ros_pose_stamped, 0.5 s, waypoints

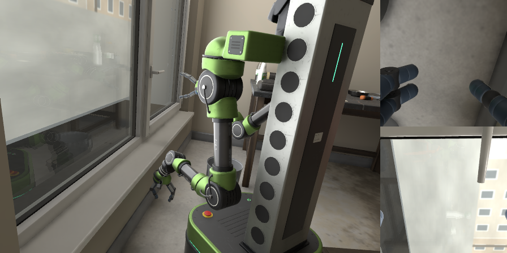R 743 -43 745, 74 68 -2, -4 8 100, 126, tips 0 -75 145, 12 74 147, -12 74 147. L 385 237 239, 2 -13 -99, 69 72 -9, 54, tips 0 36 145, 12 -35 146, -12 -35 147. Camera -583 794 967, 78 -55 -29, -55 -83 10
right_pose: {position: {x: 0.7429, y: -0.0431, z: 0.7447}, orientation: {x: 0.259, y: 0.666, z: 0.628, w: 0.308}}
right_gripper: {position: 0.1261}
right_thumb: {thumb_x: 0.0000, thumb_y: -0.0750, thumb_z: 0.1453}
right_index: {index_x: 0.0115, index_y: 0.0742, index_z: 0.1467}
right_middle: {middle_x: -0.0115, middle_y: 0.0739, middle_z: 0.1465}
left_pose: {position: {x: 0.3853, y: 0.2373, z: 0.2393}, orientation: {x: 0.372, y: 0.926, z: -0.059, w: 0.033}}
left_gripper: {position: 0.0540}
left_thumb: {thumb_x: 0.0000, thumb_y: 0.0362, thumb_z: 0.1451}
left_index: {index_x: 0.0115, index_y: -0.0349, index_z: 0.1465}
left_middle: {middle_x: -0.0115, middle_y: -0.0348, middle_z: 0.1468}

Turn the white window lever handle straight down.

right_pose: {position: {x: 0.7892, y: 0.0020, z: 0.7718}, orientation: {x: 0.225, y: 0.659, z: 0.645, w: 0.314}}
right_thumb: {thumb_x: 0.0000, thumb_y: -0.0748, thumb_z: 0.1450}
right_index: {index_x: 0.0115, index_y: 0.0741, index_z: 0.1467}
right_middle: {middle_x: -0.0115, middle_y: 0.0741, middle_z: 0.1464}
left_pose: {position: {x: 0.3853, y: 0.2374, z: 0.2391}, orientation: {x: 0.372, y: 0.926, z: -0.060, w: 0.034}}
left_gripper: {position: 0.0546}
left_thumb: {thumb_x: 0.0000, thumb_y: 0.0364, thumb_z: 0.1452}
left_index: {index_x: 0.0115, index_y: -0.0349, index_z: 0.1460}
left_middle: {middle_x: -0.0115, middle_y: -0.0352, middle_z: 0.1469}
